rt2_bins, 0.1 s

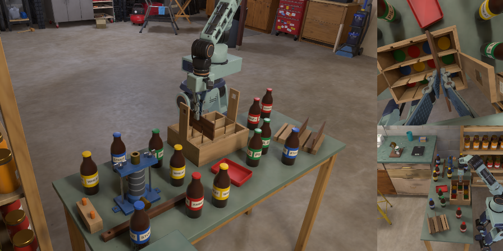R 309 -417 176, 0 1 -100, -12 -99 -1, 5. Base. Camera 1082 -1294 779, -60 63 -49, 71 70 5

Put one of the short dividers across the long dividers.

0 128 128 123 128 128 128 255 128 128 128
